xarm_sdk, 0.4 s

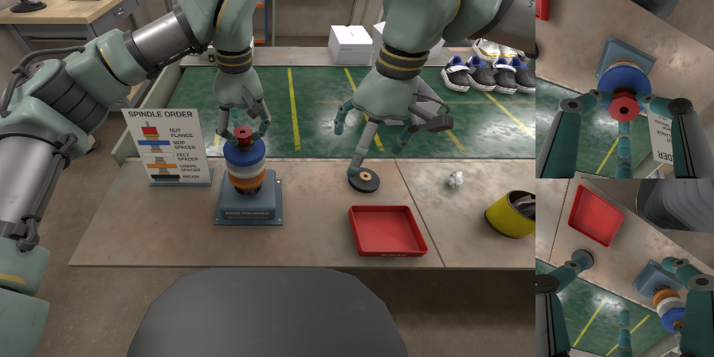R 431 -183 1081, 0 0 -100, -1 100 0, 114, tips 0 -65 146, 56 33 146, -56 33 146. L 510 55 1051, 0 0 -100, -81 59 0, 36, tips 0 25 146, 24 -13 146, -22 -14 146. Base. Head 0 50. Camera 104 -1 1384, 64 0 -77, 0 -100 0
right.set_servo_cartesian([431.4, -182.7, 1080.8, 180.0, 0.1, -179.5])
right.set_gripper_position(683)
right.move_thumb(0.0, -65.4, 146.4)
right.move_index(56.2, 32.5, 146.4)
right.move_middle(-56.2, 32.5, 146.4)
left.set_servo_cartesian([509.8, 55.5, 1050.6, -180.0, 0.0, -126.3])
left.set_gripper_position(216)
left.move_thumb(0.0, 25.5, 145.5)
left.move_index(23.6, -13.2, 145.9)
left.move_middle(-21.8, -13.7, 145.7)
base.move(0.0, 0.0, 0.0)
head.move(0.0, 50.0)

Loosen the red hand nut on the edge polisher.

right.set_servo_cartesian([431.2, -182.6, 1081.0, 180.0, 0.1, -179.5])
right.move_thumb(0.0, -65.1, 146.1)
right.move_index(56.1, 32.3, 146.2)
right.move_middle(-56.1, 32.3, 146.2)
left.set_servo_cartesian([509.9, 55.9, 1051.6, -180.0, 0.0, -131.6])
left.set_gripper_position(234)
left.move_thumb(0.0, 27.8, 145.6)
left.move_index(25.8, -13.8, 146.0)
left.move_middle(-23.3, -14.9, 145.9)
base.move(-0.1, -0.1, 0.0)
head.move(0.0, 49.9)
